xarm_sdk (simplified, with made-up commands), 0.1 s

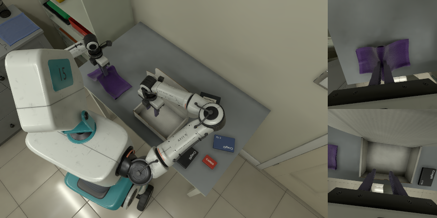R 367 -107 934, 0 0 -100, -29 -96 0, 50. L 482 274 898, 1 0 -100, -31 -95 0, 9. Base. Camera -27 -361 1932, 39 18 -90, 43 -90 0
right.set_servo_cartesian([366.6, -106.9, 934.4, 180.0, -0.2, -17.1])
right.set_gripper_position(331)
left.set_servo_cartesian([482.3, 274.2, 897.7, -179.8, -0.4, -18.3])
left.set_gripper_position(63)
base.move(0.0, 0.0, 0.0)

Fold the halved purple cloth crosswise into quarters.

right.set_servo_cartesian([366.4, -106.9, 933.9, 180.0, -0.2, -17.0])
left.set_servo_cartesian([481.4, 273.8, 944.7, -180.0, -0.3, -18.3])
left.set_gripper_position(33)
base.move(0.0, 0.1, 0.0)
